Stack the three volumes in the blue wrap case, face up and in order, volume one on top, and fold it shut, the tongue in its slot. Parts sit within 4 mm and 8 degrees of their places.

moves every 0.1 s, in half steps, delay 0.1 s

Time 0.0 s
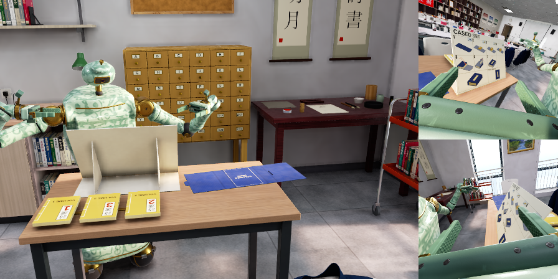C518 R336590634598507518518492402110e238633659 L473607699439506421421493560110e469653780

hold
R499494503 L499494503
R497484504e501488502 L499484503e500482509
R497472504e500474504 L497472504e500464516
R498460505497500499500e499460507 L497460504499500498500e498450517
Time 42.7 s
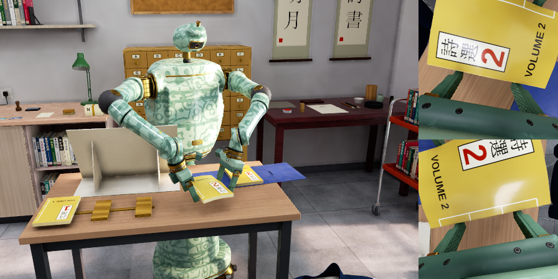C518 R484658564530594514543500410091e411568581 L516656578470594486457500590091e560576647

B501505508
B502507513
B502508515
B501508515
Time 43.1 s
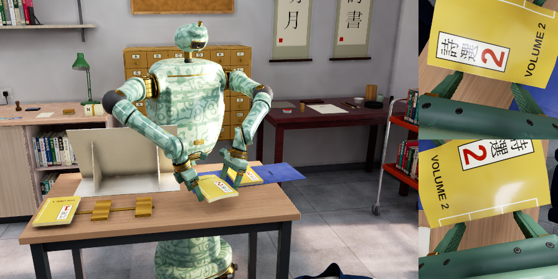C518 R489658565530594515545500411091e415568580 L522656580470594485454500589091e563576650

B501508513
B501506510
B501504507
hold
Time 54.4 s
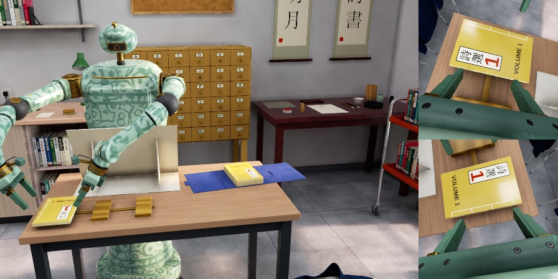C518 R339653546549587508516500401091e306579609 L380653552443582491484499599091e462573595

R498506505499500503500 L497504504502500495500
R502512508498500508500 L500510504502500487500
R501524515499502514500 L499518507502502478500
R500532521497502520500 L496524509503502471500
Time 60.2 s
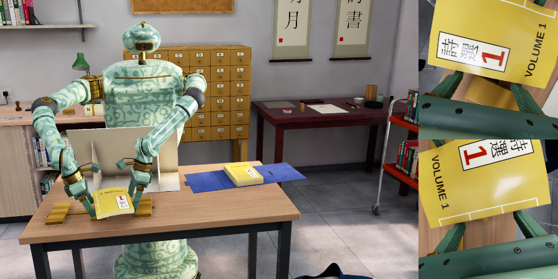C518 R398658539531594513537500407091e346575588 L431656551469594487462500593091e488571608

B501508512
B501506510
B501504507
B500503505
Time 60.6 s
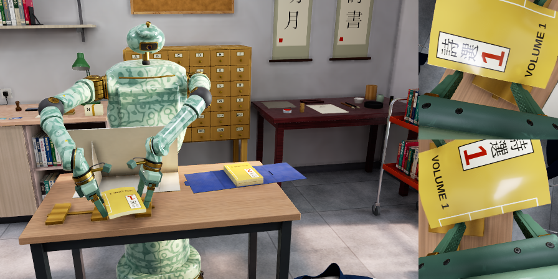C518 R407658538531594514541500409091e354575585 L440656551469594486458500591091e495571611

hold
B500501502
B501502503
B501504506
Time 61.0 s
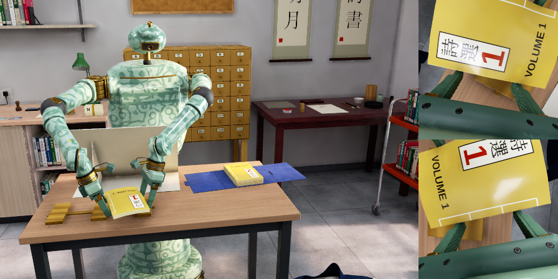C518 R409658538531594514542500409091e355575584 L442656552470594486458500591091e497571612

B500506508
B500507511
B501508513
B501509515
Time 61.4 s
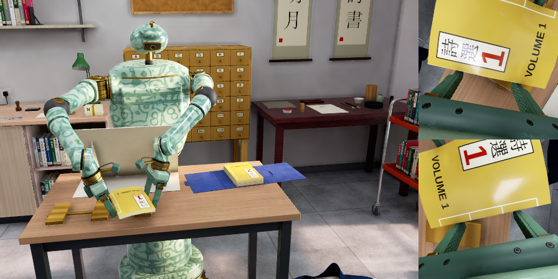C518 R416658538530594515544500410091e361575583 L448656553470594485455500589091e502571614

B501510516
B501510516
B502510516
B501510516
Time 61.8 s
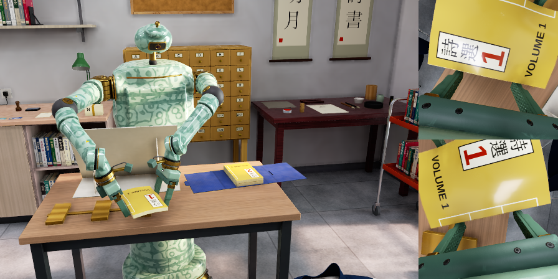C518 R425658538530594516548500412091e368575581 L457656554470594484452500588091e507571617

B501510516
B501509515
B501508513
B501507510
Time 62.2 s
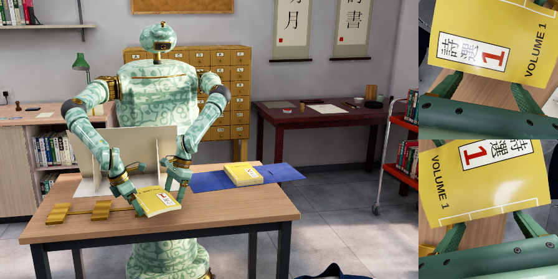C518 R438658539529594518552500415091e379575578 L469656556471594482447500585091e516571623

B501505508
B500503506
B500502503
B500501501
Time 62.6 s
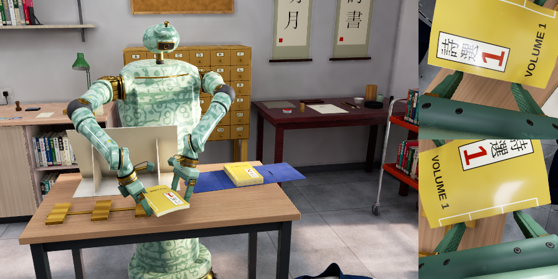C518 R443658539528594518554500416091e382575578 L473656557472594482446500584091e519571624

L495496498 B500502502
B500503506
B501505508
B501507511
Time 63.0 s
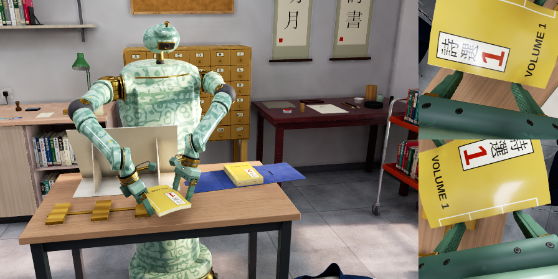C518 R444658540528594519555500416091e384575578 L475656558472594482445500583091e520571625

B501508512
B501509514
B501510515
B501510516
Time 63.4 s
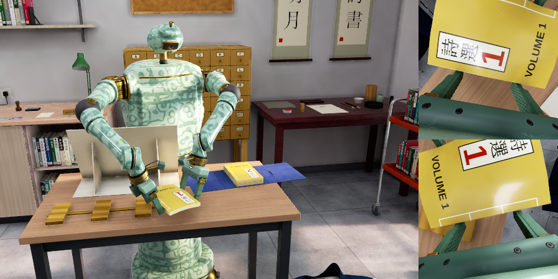C518 R454658541528594520558500419091e394575576 L484656560473594480441500581091e527571630

B501510517
B501510517
B501510516
B501510514
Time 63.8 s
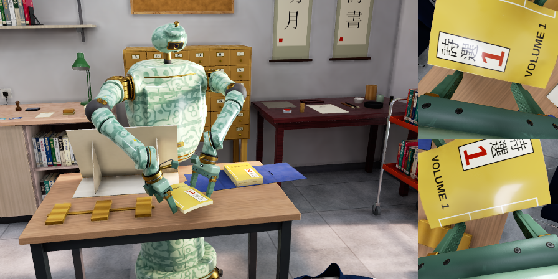C518 R466658543527594521562500422091e403575575 L495656564474594479438500578091e534571636

B501509513
B501507511
B501505509
B501504506
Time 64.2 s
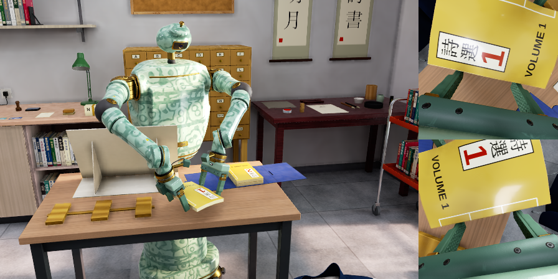C518 R475658545526594522565500424091e410575575 L503656567474594478435500576091e539571640

B500502504
hold
B500502503
B501504506
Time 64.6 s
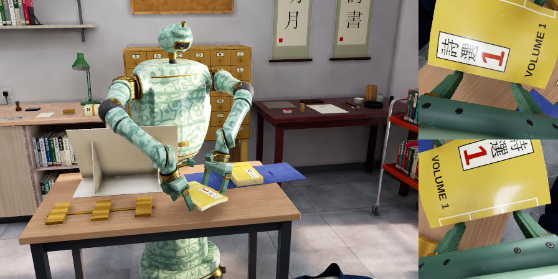C518 R477658546526594522566500424091e412575575 L505656568475594478434500575091e540571641

B501506509
B501507512
B501509514
B501510515
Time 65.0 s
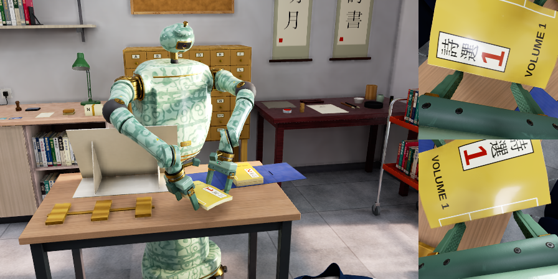C518 R484658547525594523568500426091e419575575 L511656570475594477432500573091e545571645

B501510515
B501509516
B501509515
B501508513
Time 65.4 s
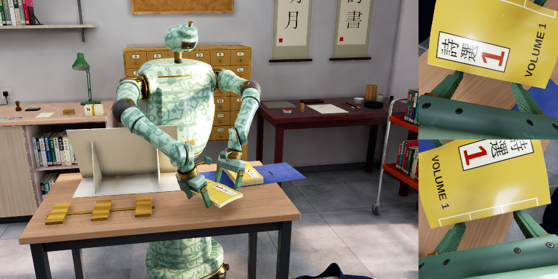C518 R494658551524594524571500430091e428575575 L520656575476594476429500570091e551571651

B501507510
B500505508
B500503504
hold
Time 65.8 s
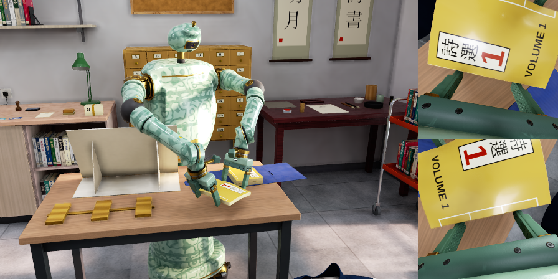C518 R501658553523594525573500432091e433575576 L526656578477594475427500568091e554571654

hold
hold
hold
hold
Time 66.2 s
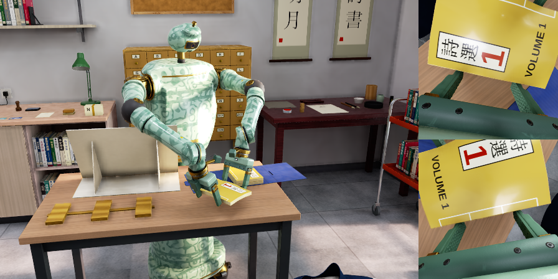C518 R501658553523594525573500432091e433575576 L526656578477594475427500568091e554571654

R506496511 L499494503498502501500
R510496518500502500500 L506494506498504501500
R516492530500506500500 L515492515498506501500
R523490542502510499500 L522490524498508501500
R531486556502512499500 L533486535498512501500
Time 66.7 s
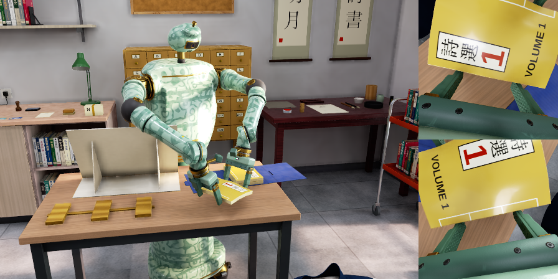C518 R503657557524594523571500429091e432574575 L529655581477594476429500570091e558569656

R539484567502514499500 L542484543498516501500
R544482581502518499500 L551482552499520503500
R546482589502520499500 L553482560499520503500
R540484594503520501500 L549484564498520501500
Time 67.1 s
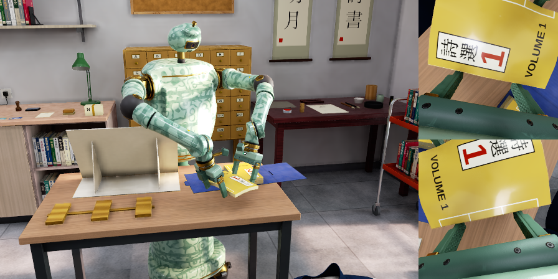C518 R509655568526594521563500422091e433571575 L537653589474594479437500578091e566566662

R533486598501518502500 L541486567500520500500
R524492598501518502500 L529492571501520502500
R516496601499518503500 L521496573499518503500
R506500602499516503500 L511500578499516503500
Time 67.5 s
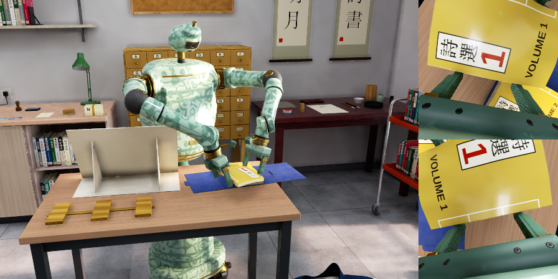C518 R516653589528595515548500412091e439565576 L547651605471594484451500587091e580562676

R499502603500516504500 L503502580498516501500
R497504602498516505500 L497504582500516500500
R494504601498516505500 L496506580501516502500e533502557
R495504591498514505500 L496506575501516502500e533518557
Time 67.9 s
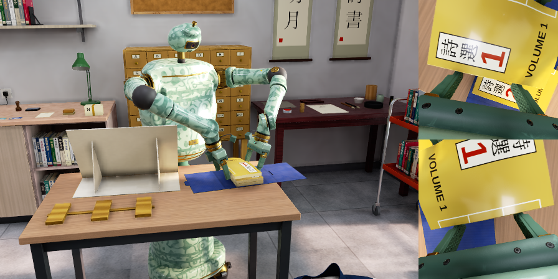C518 R516654607526596511538500408091e445563578 L549652620470594487461501592091e585559683

R495504583500512504500e546500518 L496506568499514503500e527516554
R497504565499510503500 L496504555499510503500e520506544
R498500551499508503500 L495502541501508502500e514508534
R497502536501506502500 L494502531e511512524
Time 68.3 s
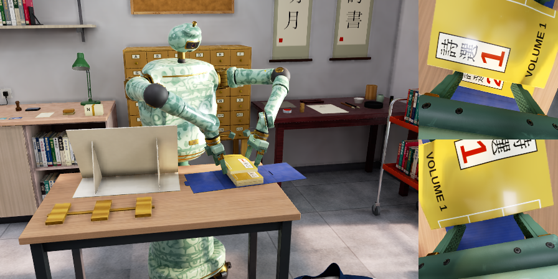C518 R515655625524597507529499404091e456563583 L549653634468594490471500596091e591562696

R500500521 L496500518500502500500e508512519
R501498511500502500500
hold
hold
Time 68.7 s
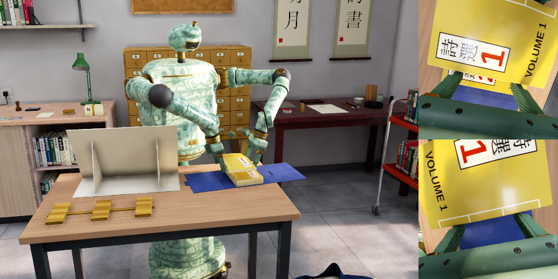C518 R515655629523597506527500404091e457563584 L549654638468594491473500596091e592564698

L496498500
R503500501 L498498501
R511502503501500497500 L504502503
R519506506502500492500 L513506507
R534510511503500489500 L525512509
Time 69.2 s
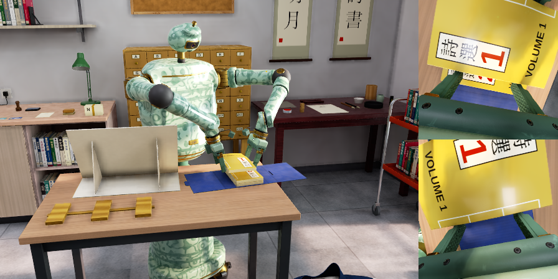C518 R516656629523597506527500404091e458564584 L549654638468594491473500596091e592564698

R543516513504500486500 L534516511
R540518510502500487500 L531518510
R527518508501500490500 L520518507
R514516504502500495500 L507518505
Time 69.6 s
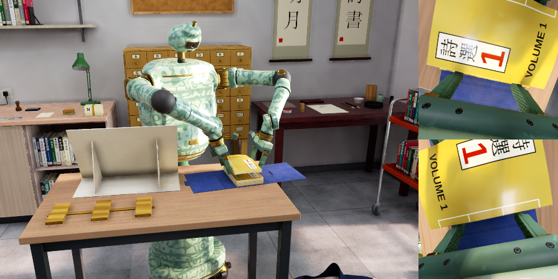C518 R523659631531595509527500404091e459569585 L556658640468594491473500596091e593566702

R504516500 L501516502
R499512498 L500512500
R497506499 L501506502
R495502498 L501500502
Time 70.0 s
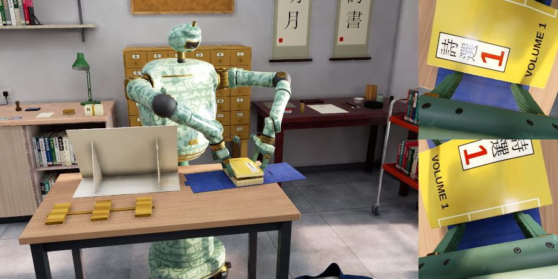C518 R524663631533594509527500404091e460573585 L558662640468594491473500596091e593568702

R495500498 L504498503
R492498498 L505498502
R492494498 L506496503499500503500
R489490497501500497500 L509490504
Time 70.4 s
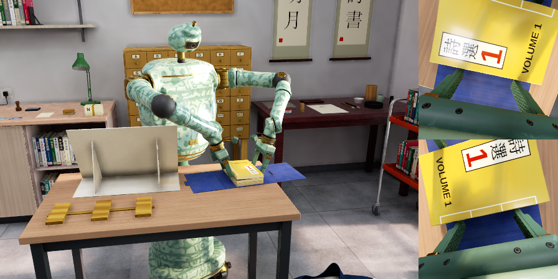C518 R523663631533594509527500404091e459573585 L559662641468594491473500596091e594568702

R487486498502500495500 L511486503498500505500
R490486499502500495500 L508486502
R493490499 L506490503499500503500
R496494500
